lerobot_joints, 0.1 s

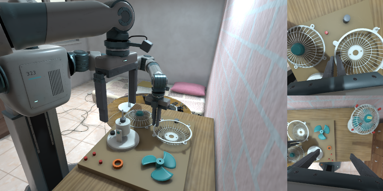R joints 116 18 -92 86 -66 97 -110, 597 -36 362, 0 0 -100, 0 -100 0, 128. L joints 81 58 -86 111 84 -88 -36, 553 333 79, -1 0 -100, 100 1 -1, 11. Torso joints 675. Base. Camera 889 -386 611, -46 79 -41, 85 52 3
{"right_j1.pos": 115.6, "right_j2.pos": 17.7, "right_j3.pos": -92.2, "right_j4.pos": 86.4, "right_j5.pos": -66.1, "right_j6.pos": 97.0, "right_j7.pos": -110.3, "right_grip.pos": 100, "left_j1.pos": 81.3, "left_j2.pos": 57.7, "left_j3.pos": -86.3, "left_j4.pos": 111.5, "left_j5.pos": 84.4, "left_j6.pos": -88.4, "left_j7.pos": -35.7, "left_grip.pos": 9, "t1.pos": 674.6, "forward.pos": 0.0, "left.pos": 0.0, "turn_left.pos": 0.0}

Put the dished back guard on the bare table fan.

{"right_j1.pos": 115.6, "right_j2.pos": 17.7, "right_j3.pos": -92.2, "right_j4.pos": 86.4, "right_j5.pos": -66.1, "right_j6.pos": 97.0, "right_j7.pos": -110.3, "right_grip.pos": 100, "left_j1.pos": 81.3, "left_j2.pos": 57.7, "left_j3.pos": -86.3, "left_j4.pos": 111.5, "left_j5.pos": 84.5, "left_j6.pos": -88.4, "left_j7.pos": -35.6, "left_grip.pos": 0, "t1.pos": 674.6, "forward.pos": -0.1, "left.pos": -0.1, "turn_left.pos": 0.0}
